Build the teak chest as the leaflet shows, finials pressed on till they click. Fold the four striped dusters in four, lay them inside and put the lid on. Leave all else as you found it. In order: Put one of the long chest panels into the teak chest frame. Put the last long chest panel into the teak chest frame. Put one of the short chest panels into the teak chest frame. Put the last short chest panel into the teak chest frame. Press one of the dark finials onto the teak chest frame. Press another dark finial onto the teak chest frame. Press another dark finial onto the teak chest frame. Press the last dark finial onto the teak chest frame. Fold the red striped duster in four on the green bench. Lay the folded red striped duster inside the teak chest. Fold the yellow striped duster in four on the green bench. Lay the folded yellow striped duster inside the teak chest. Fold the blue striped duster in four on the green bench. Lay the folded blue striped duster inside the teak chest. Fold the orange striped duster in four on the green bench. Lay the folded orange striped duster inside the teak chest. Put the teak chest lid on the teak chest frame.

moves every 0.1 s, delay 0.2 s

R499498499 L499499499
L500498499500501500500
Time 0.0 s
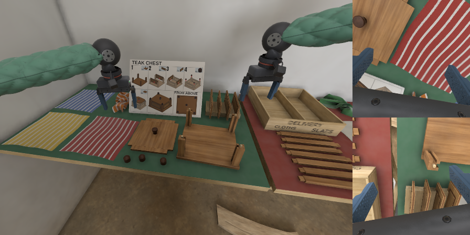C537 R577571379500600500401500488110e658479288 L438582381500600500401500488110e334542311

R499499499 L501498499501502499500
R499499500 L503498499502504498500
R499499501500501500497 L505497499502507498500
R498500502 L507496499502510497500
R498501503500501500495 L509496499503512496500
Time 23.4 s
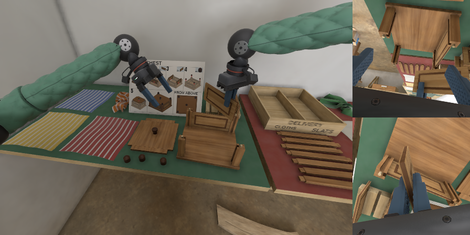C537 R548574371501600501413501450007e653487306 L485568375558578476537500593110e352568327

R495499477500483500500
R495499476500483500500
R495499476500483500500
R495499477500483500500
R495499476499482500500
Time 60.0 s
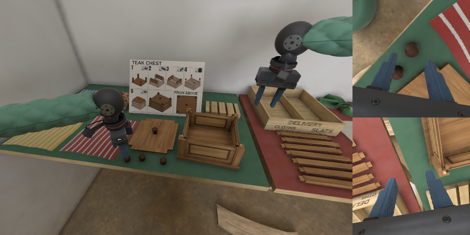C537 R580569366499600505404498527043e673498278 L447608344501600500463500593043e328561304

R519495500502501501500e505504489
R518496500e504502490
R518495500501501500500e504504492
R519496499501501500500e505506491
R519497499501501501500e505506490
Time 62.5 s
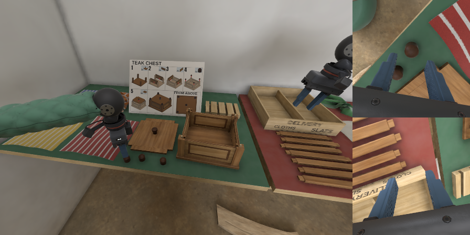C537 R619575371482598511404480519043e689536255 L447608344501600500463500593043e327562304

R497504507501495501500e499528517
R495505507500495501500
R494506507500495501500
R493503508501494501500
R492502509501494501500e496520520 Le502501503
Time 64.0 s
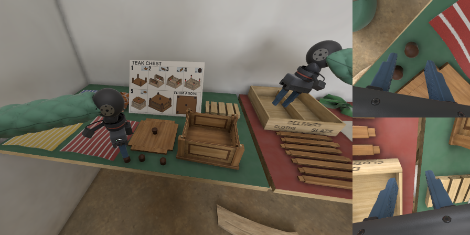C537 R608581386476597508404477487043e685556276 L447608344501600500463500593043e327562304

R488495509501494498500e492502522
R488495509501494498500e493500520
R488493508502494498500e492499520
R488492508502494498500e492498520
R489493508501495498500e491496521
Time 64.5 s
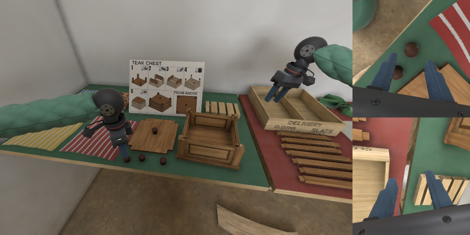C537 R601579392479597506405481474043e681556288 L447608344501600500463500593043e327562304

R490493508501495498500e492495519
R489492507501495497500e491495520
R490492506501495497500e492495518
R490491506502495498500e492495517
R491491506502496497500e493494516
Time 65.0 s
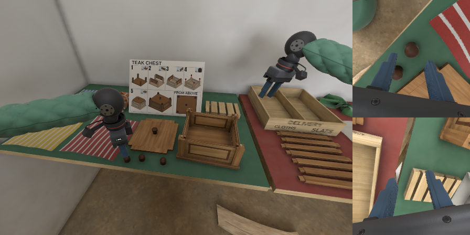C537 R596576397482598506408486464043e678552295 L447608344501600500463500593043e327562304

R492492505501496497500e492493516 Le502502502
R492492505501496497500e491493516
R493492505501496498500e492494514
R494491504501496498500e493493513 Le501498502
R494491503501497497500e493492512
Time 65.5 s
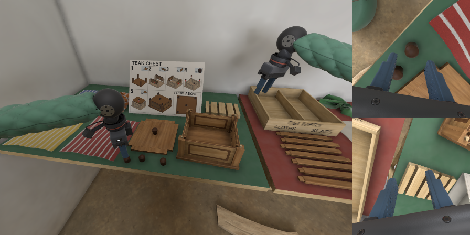C537 R591573401487599507410491456043e675549301 L447608344501600500463500593043e327562304

R494492503501497497500e493493512
R494493503501497498500e492494513
R495493503501498498500e493493511
R496493502501498498500e494493509
R496493501501498498500
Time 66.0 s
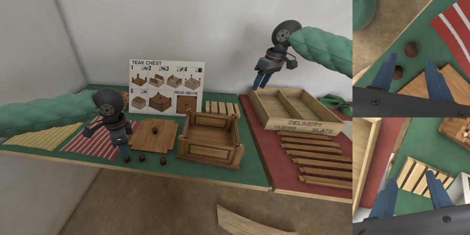C537 R589570403490599508413495451043e673544305 L447608344501600500463500593043e327561304

R496493501500498498500
R497494501
R497495501501499499500e496495506
R498496501501499499500
R498496500500499499500
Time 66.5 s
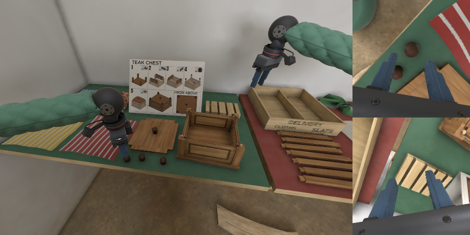C537 R587567404493599508414498448043e671541307 L447607344501600500463500593043e327561304

R498496500500499499500
hold
hold
hold
R498499502501499500500
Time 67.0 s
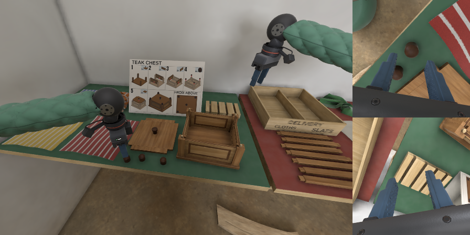C537 R587566405494599508415500447043e671540307 L447607344501600500463500593043e327561304

R497501506501497501500
R495503511501494501500
R494504516502492501500
R492506523502490502500
R490508527503488503500e487501519
R488510533504486503500
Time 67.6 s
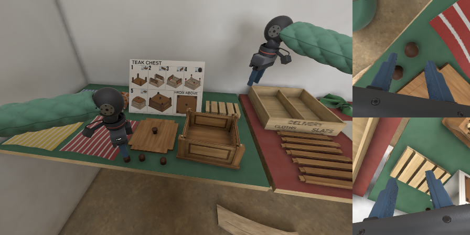C537 R585568410492599510420500440043e669541310 L447607344501600500463500593043e327561304

R488510536504485504500
R487512537504484504500
R488512536504484503500
R487510533504486503500e479505525
R486510530503488503500
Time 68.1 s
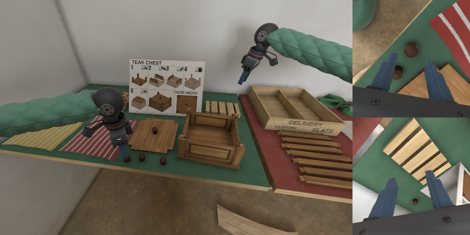C537 R579575431482598512441499419043e660544323 L447607344501600500463500593043e327561304

R486509526503490502500
R484511524502491502500
R483512523501492502500
R482512523501493502500
R481512523502493502500
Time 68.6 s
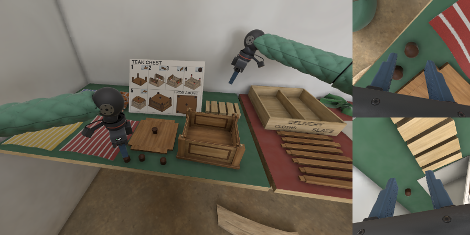C537 R572581446475596511459499409043e650547334 L447607344501600500463500593043e328560303

R482512522501494501500e472506524
R482511523501494501500e471505523
R481510523501493502500
R481512523501493502500
R483512522502493501500
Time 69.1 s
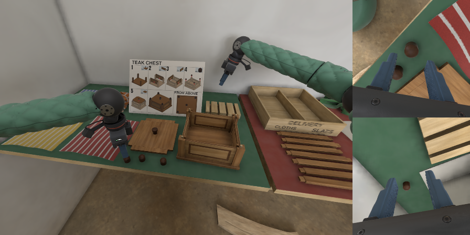C537 R562590460470595508471500404043e637551345 L447608343501600500463500593043e328561303

R484510520502494501500
R486508517501495501500
R490506512501496501500
R493503507
R497500503
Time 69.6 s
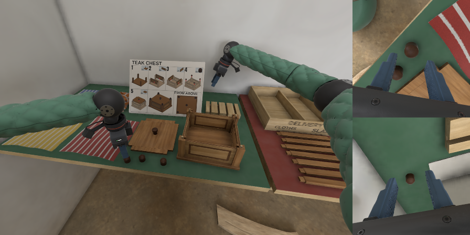C537 R554596471467594506483500402043e625554352 L447608343501600500463500593043e328561303

R498498500500500500500
hold
hold
R497500500 L500500499
R493503501500500499500 L500502499
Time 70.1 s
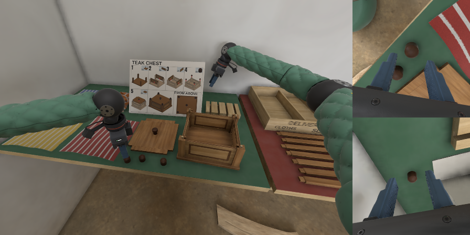C537 R553597472466594506484500401043e624555353 L447608343501600500463500593043e328561303

R487507502500500498500e480502511 L499504499
R482509504500500498500e475502514 L499506499
R476512505500500497500e470505515 L499507499500499501500
R472516506500500496500e465506517 L499509499
R473516506499500496500 L499508499
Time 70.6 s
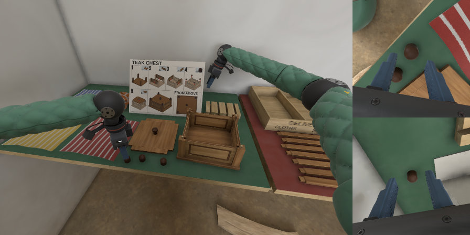C537 R547601474469595505484500401043e617554357 L447610343500600500463500593043e328562303

R476515505499500497500 L499508498
R482513503 L500507499
R489511502501500499500 L500507499
R493512501 L501507499
R495514500 L500508499
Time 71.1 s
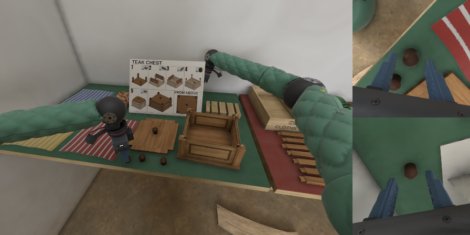C537 R535610478474596504484500401043e607557362 L447615343500600500462500593043e328565302

R496514499 L500507499
R496514499 L500506499
R497511499 L501504499
R498508499 L501502499
R499503499 L500501499
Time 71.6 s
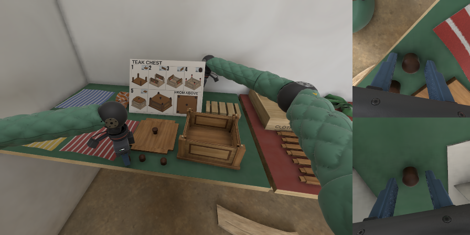C537 R532618478474596504484500401043e605561362 L447620343500600500462500593043e328567302

R500500499
hold
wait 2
L501498499
R501499499 L502498500
hold
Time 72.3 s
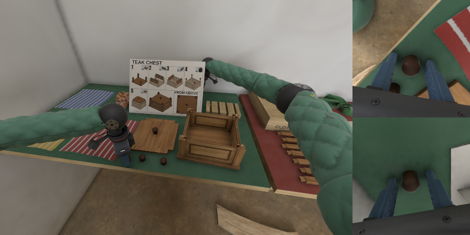C537 R531620478474596505484500401043e604562362 L447621343500600500462500593043e328567302

hold
hold
R500498499500500500460 L500499499500500500460
R500498499500500500460 L500499499500500500460
R500498499500500500460 L500499499500500500460
R501498499500500500475 L501499499500500500470
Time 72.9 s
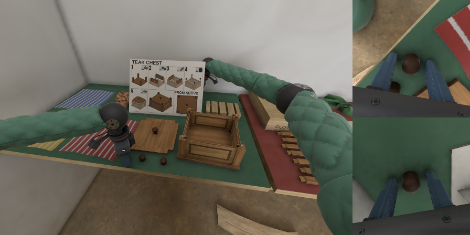C537 R531620478474596505484500401025e604562362 L447620343500600500462500593030e328567303

hold
hold
L500498499
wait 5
R501495498 L500496499
R501490499 L500492499
R503482499e491493503 L500486499
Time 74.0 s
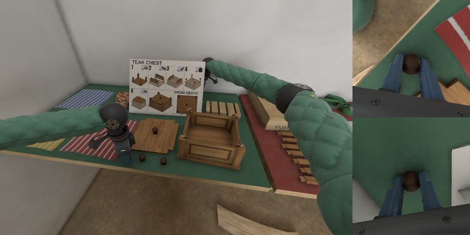C537 R532620478474597504484500401025e604562362 L447620343500600500462500593024e328567303

R504477499 L500480499
R506474499 L500474499
R508475498 L501471499
R514477495 L501465499
R521478493 L501460500e503481506
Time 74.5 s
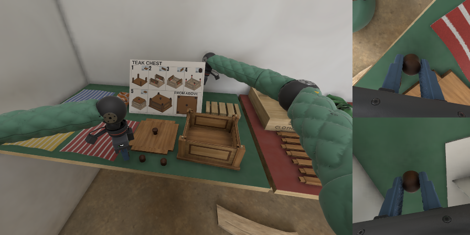C537 R533612478474596505484500401025e606558362 L447613343500600500462500593024e328564303

R529478490e514493494 L506463503500502500500e507481510
R536477487e519491492 L512469509500504500500
R540477486e521493490 L521479517500506500500
R541479484e523498488 L529487523500508500500
R534479478e525497485 L533490526500510500500
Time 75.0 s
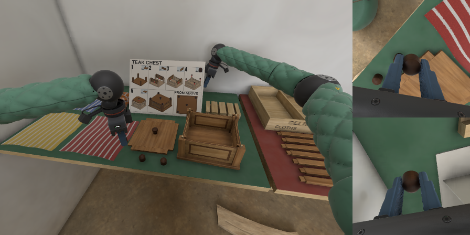C537 R549598474474597505484501401025e620551356 L451593346500600500466500594024e333552310

R526482469499501500500e528497482 L532492526500510500500
R518483461e529498481 L531492527500510500500
R511484455500501500500e531499477 L531491526501510500500
R508485452500502500500e529501478 L532492526501510499500
R508485452499502500500e527501477 L532492526501510499500
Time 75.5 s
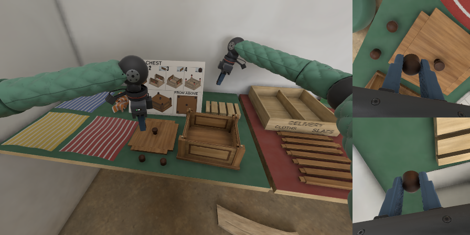C537 R563590458474596505483501402025e640548342 L468589361500600499484501599024e350551327

R508485452499502500500e526497476 L532491527501510500500
R508487452 L531493526501509500500
R505487452499501500500 L531492527500509499500
R502490451499501500500 L531491526500510499500
R498494450 L530492525501510500500
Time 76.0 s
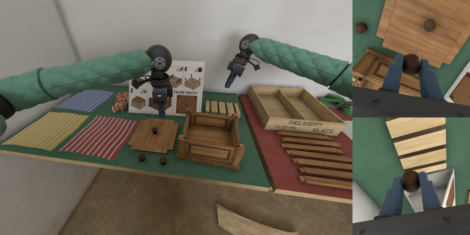C537 R568582433475597506479501402025e657547326 L485584376500600500502500600024e368548339

R495497450e516501480 L528493523501509500500
R493499450e515499480 L524495519501507500500
R492499451 L519496515501505500500
R492499451 L515499511501504499500
R493498454 L512501508
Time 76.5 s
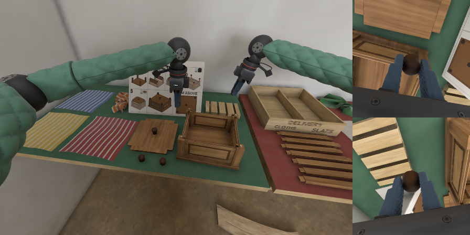C537 R566582407475597506478501402025e667547312 L501582389500600500518501598024e384547347

R494499460 L510504505500501500500
R495500468 L509505504500501500500
R496503478 L509507504e514502505
R497506487e502501496 L509508503e512504505
R498510493 L509508502
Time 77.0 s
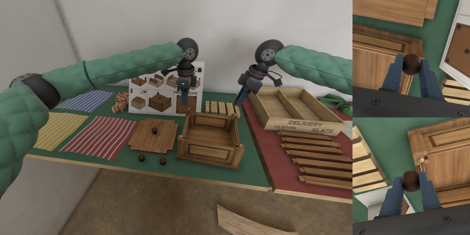C537 R564582386475597506478500402025e673548303 L507584393500600500521500598024e390547350

R499511497 L508508502
R499511498 L506507502
R499508498 L504504501
R499504498 L502501500
R499500499
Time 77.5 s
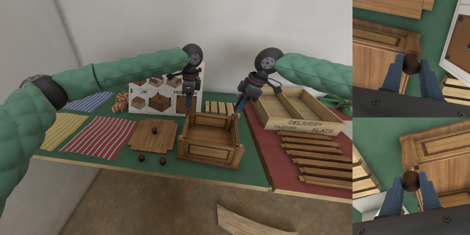C537 R563588384475597505479500402025e674549301 L512589395500600500521500598024e394549351

hold
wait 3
R498498499
L499498498
hold
hold
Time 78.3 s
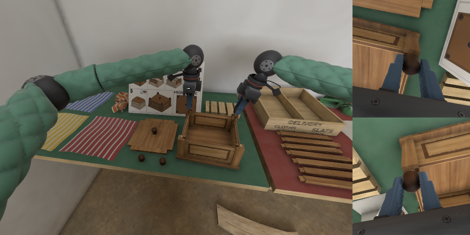C537 R563589384475597505478500402025e674549301 L512589395500600500521500598024e394550351

hold
R499500498 L499501499
R498502498 L498503499
R498503498 L498503499
R499503499 L499503499
R499503499 L500503498
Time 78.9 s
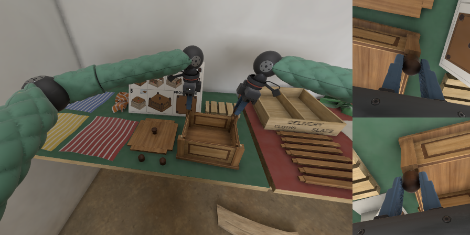C537 R562590384475597506479500402025e674550301 L512591395500600500521500598024e394550351

R499503499 L500504498
R499505498 L499504499
R499506499 L499504499
hold
R499501499
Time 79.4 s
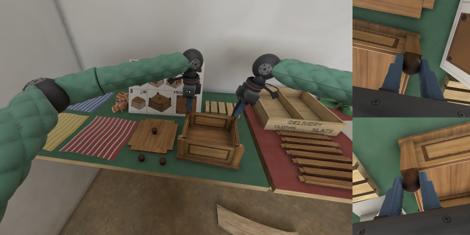C537 R563593383475597506479500402025e674550301 L512593395500600500521500598024e394552351

L499501499
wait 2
R499502499 L499502499
R499503499 L499503499
R499505499 L499504499
R499506499 L499506499
R499507499 L499507499
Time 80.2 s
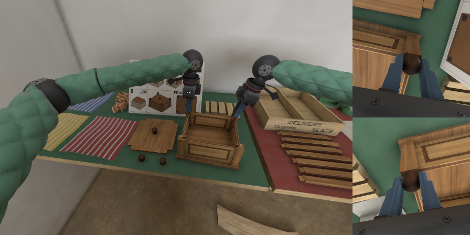C537 R563593384474596506479500402025e674551302 L512593395501600500521500598024e394552351

R498507499 L499508499
hold
hold
R498505499 L499505499
R498503499 L499503499
R498501499 L499501499
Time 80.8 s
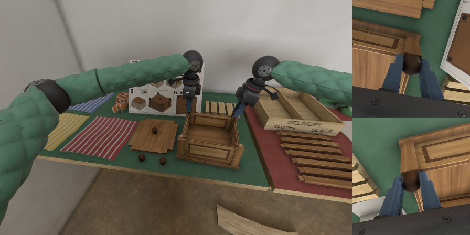C537 R563593384474596506479500402025e674551302 L512594396500600500521500598024e394553352

R498499499 L499499499
R498497499 L498497499
R498495499 L498496499
L499495498
L499495498
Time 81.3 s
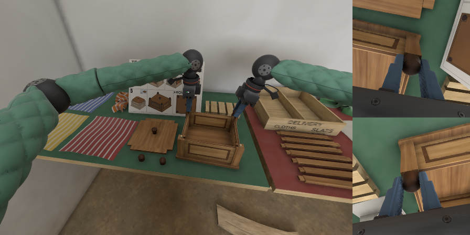C537 R562593384475597506479500402025e674550301 L512593395500600500521500598024e394552351

hold
hold
R499497498
hold
R499499498 L500499499
R499500498 L499500499
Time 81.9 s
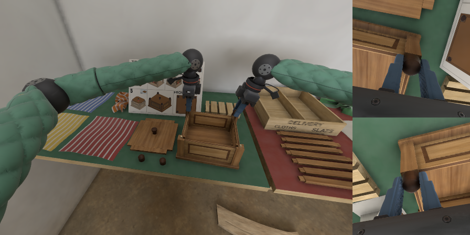C537 R562592383475597506479501402025e674550301 L512593395500600500522500598024e393552351

hold
L499499498
hold
hold
R499498499500500500517 L499498498500500500517
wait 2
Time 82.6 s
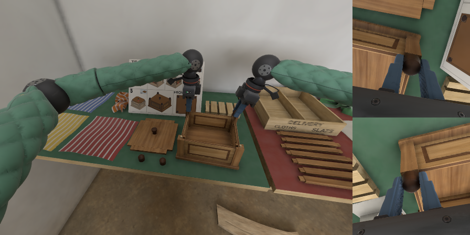C537 R562593383475597506479500402025e674550301 L512593395500600500521500598024e394552351

L500498499
hold
hold
hold
hold
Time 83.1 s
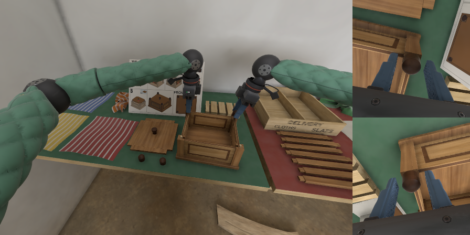C537 R562593384475597506478500402042e674551301 L512593395500600500521500598041e394552351

R499494498 L499496498
R499489498 L499493499
R499482499 L499488499
R499477498 L499484499
R495475495e497493506 L499481498e505490501
R488476490500500499500e495491509 L497479497
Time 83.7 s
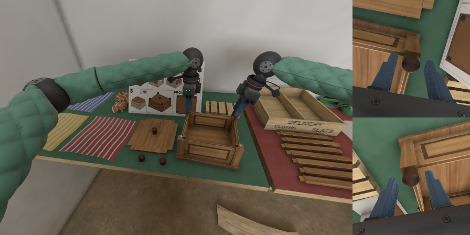C537 R562587383475597506478500402042e674549302 L512590395500600500521500598041e394550351

R477483481499500497500 L491480495
R468492473499500495500 L483485492
R464496470499500494500 L475490488
R463497469499500495500 L469496485
R463498468499500495500e480494528 L466499483
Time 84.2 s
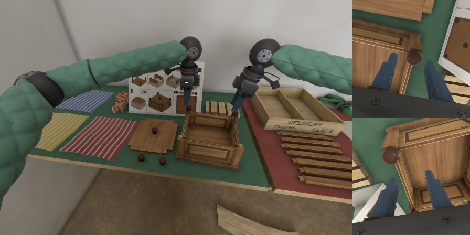C537 R552580374480598505478500402042e668545310 L507581393500600500521500598041e387546349

R463498467499500495500e477492530 L465499482
R464498468498500495500e473491532 L466499483
R463498468498500495500 L465499483
R462498467498500495500 L464500482e469504483
R463498468499500495500 L465500483e472501483
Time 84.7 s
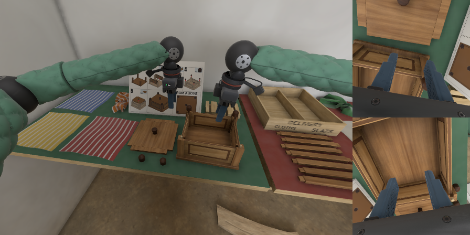C537 R532579358490599503478500402042e656540326 L489581384500600500521500598041e370548340

R462498469499500495500 L465499482
R462499472499500495500 L466499482500501500500
R459502480499500497500e455491534 L466498483
R456507488499500499500 L465499483
R454509494 L464499483
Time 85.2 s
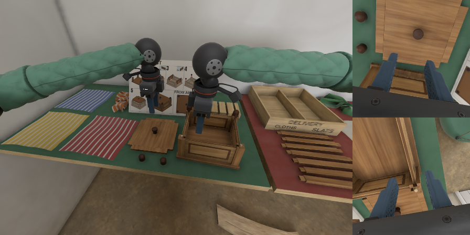C537 R512579342499600501478501402042e635533345 L471581375500600500522499598041e353548329

R454511498 L465500483
R459511499500500500500 L465500483
R466512499 L466500482e475502474
R478514499 L467499482
R488518499 L468498483
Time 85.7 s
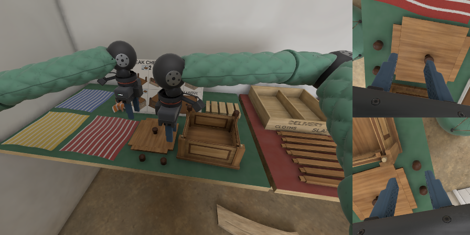C537 R489585340500600500478500403042e611534359 L452582366501600500522500597041e337549314

R496522499 L470499484
R500524500 L472499486500500501500
R501525500e499514501 L475499488
R501526499e499514501 L479499489
R501524499e499517501 L482499490
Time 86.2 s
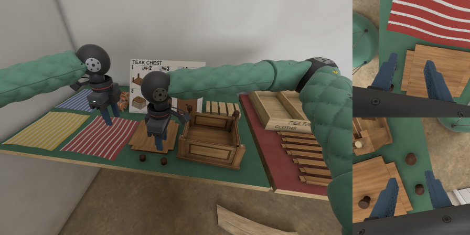C537 R484597341500600500478500403042e608541362 L435582359500600500522499597041e325551299

R501521499 L487499492
R501516499 L492498494
R501511500 L495498496
R501505499
L500499499
